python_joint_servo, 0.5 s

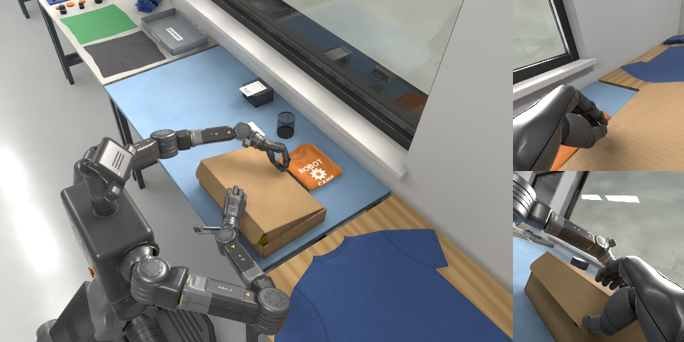R joints 79 47 -103 128 -28 -34 113, 423 22 140, 34 64 -69, 58 43 69, 59, tips 15 10 124, 21 84 126, 4 84 125, -12 84 122, -27 86 109. L joints 75 21 -67 45 -65 41 153, 703 62 109, 4 -57 -82, -82 45 -35, 0, tips 15 -41 124, 21 -52 126, 4 -50 125, -12 -51 122, -28 -53 110. Torso joints 260. Base. Camera -72 -850 1385, 39 55 -74, 82 -57 1
right.servo_j([1.370, 0.814, -1.795, 2.229, -0.490, -0.588, 1.980])
right.gripper.move(0.059)
right.move_thumb(0.015, 0.010, 0.124)
right.move_index(0.021, 0.084, 0.126)
right.move_middle(0.004, 0.084, 0.125)
right.move_ring(-0.012, 0.084, 0.122)
right.move_little(-0.027, 0.086, 0.109)
left.servo_j([1.308, 0.360, -1.162, 0.786, -1.138, 0.709, 2.665])
left.gripper.move(0.000)
left.move_thumb(0.015, -0.041, 0.124)
left.move_index(0.021, -0.052, 0.126)
left.move_middle(0.004, -0.050, 0.125)
left.move_ring(-0.012, -0.051, 0.122)
left.move_little(-0.028, -0.053, 0.110)
torso.move(0.260)
base.move(0.000, 0.000, 0.000)

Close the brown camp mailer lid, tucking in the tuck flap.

right.servo_j([1.352, 0.805, -1.778, 2.184, -0.508, -0.554, 1.995])
left.servo_j([1.283, 0.341, -1.148, 0.750, -1.124, 0.706, 2.616])
left.move_thumb(0.015, -0.046, 0.122)
left.move_index(0.021, -0.048, 0.124)
left.move_middle(0.004, -0.049, 0.124)
left.move_little(-0.027, -0.053, 0.110)
